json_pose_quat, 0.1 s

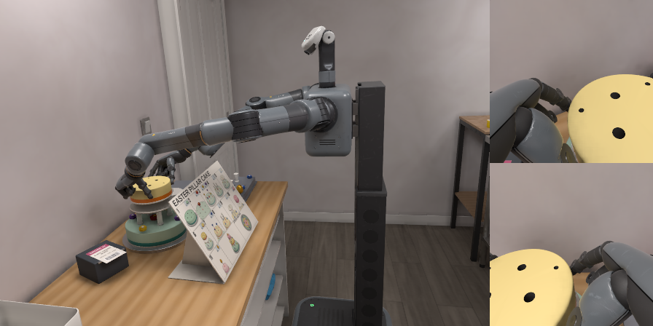R 687 241 206, 9 63 -77, 97 -22 -6, 61, tips 16 -7 123, 28 96 126, 6 43 69, -13 41 61. L 704 390 205, -5 -45 -89, -100 2 4, 54, tips 16 1 125, 28 -95 126, 6 -45 64, -14 -43 57. Base. Camera -22 1496 671, 26 -92 -29, -96 -25 -8
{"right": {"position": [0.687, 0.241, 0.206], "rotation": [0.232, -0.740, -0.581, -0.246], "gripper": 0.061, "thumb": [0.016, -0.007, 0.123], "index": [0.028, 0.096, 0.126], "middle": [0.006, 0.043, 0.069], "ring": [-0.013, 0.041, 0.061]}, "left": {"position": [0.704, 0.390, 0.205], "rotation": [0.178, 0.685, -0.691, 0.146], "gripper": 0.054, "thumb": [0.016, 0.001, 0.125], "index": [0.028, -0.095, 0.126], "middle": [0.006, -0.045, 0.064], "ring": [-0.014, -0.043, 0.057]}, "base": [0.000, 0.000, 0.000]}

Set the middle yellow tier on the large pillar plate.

{"right": {"position": [0.686, 0.242, 0.203], "rotation": [0.230, -0.739, -0.582, -0.249], "gripper": 0.045, "thumb": [0.019, -0.001, 0.125], "index": [0.027, 0.091, 0.126]}, "left": {"position": [0.704, 0.384, 0.203], "rotation": [0.177, 0.681, -0.695, 0.151], "gripper": 0.039, "thumb": [0.020, -0.009, 0.126], "index": [0.027, -0.085, 0.127]}}
